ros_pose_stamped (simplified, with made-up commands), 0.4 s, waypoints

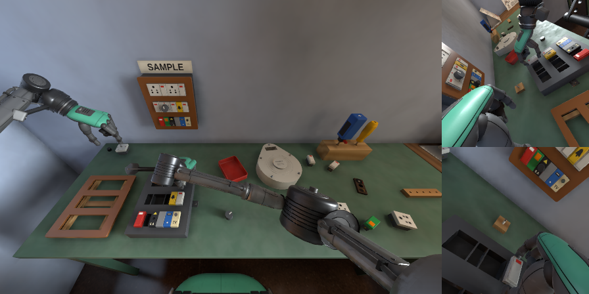R 450 144 59, -1 1 -100, 100 -2 -1, 29, tips 14 16 124, 15 75 125, 7 45 63, -10 43 56, -22 42 51. L 533 412 175, -1 -1 -100, -9 100 -1, 43, tips 15 -7 125, 15 -87 126, 6 -44 74, -10 -40 66, -22 -39 59. Base. Head 0 38. Camera 133 0 536, 72 0 -70, 0 -100 0
right_pose: {position: {x: 0.4499, y: 0.1442, z: 0.0591}, orientation: {x: -0.713, y: -0.701, z: 0.002, w: 0.006}}
right_gripper: {position: 0.0287}
right_thumb: {thumb_x: 0.0140, thumb_y: 0.0161, thumb_z: 0.1241}
right_index: {index_x: 0.0148, index_y: 0.0748, index_z: 0.1254}
right_middle: {middle_x: 0.0066, middle_y: 0.0447, middle_z: 0.0628}
right_ring: {ring_x: -0.0100, ring_y: 0.0432, ring_z: 0.0559}
right_little: {little_x: -0.0217, little_y: 0.0418, little_z: 0.0512}
left_pose: {position: {x: 0.5333, y: 0.4117, z: 0.1749}, orientation: {x: 0.044, y: -0.999, z: 0.007, w: 0.003}}
left_gripper: {position: 0.0434}
left_thumb: {thumb_x: 0.0152, thumb_y: -0.0068, thumb_z: 0.1248}
left_index: {index_x: 0.0153, index_y: -0.0865, index_z: 0.1258}
left_middle: {middle_x: 0.0062, middle_y: -0.0438, middle_z: 0.0742}
left_ring: {ring_x: -0.0099, ring_y: -0.0400, ring_z: 0.0658}
left_little: {little_x: -0.0216, little_y: -0.0391, little_z: 0.0594}
base: {forward: 0.0000, left: 0.0000, turn_left: 0.000}
head: {pan: 0.001, tilt: 0.661}

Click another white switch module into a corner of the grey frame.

right_pose: {position: {x: 0.4689, y: 0.1434, z: 0.0866}, orientation: {x: -0.717, y: -0.697, z: -0.025, w: -0.019}}
right_gripper: {position: 0.0368}
right_thumb: {thumb_x: 0.0150, thumb_y: 0.0103, thumb_z: 0.1241}
right_index: {index_x: 0.0153, index_y: 0.0827, index_z: 0.1255}
right_middle: {middle_x: 0.0066, middle_y: 0.0430, middle_z: 0.0707}
right_ring: {ring_x: -0.0100, ring_y: 0.0404, ring_z: 0.0617}
right_little: {little_x: -0.0207, little_y: 0.0395, little_z: 0.0560}
left_pose: {position: {x: 0.5331, y: 0.4113, z: 0.1755}, orientation: {x: 0.044, y: -0.999, z: 0.007, w: 0.003}}
left_gripper: {position: 0.0433}
left_thumb: {thumb_x: 0.0152, thumb_y: -0.0069, thumb_z: 0.1248}
left_index: {index_x: 0.0153, index_y: -0.0867, index_z: 0.1259}
left_middle: {middle_x: 0.0062, middle_y: -0.0437, middle_z: 0.0743}
left_ring: {ring_x: -0.0099, ring_y: -0.0400, ring_z: 0.0659}
left_little: {little_x: -0.0214, little_y: -0.0391, little_z: 0.0594}
base: {forward: 0.0000, left: 0.0005, turn_left: 0.000}
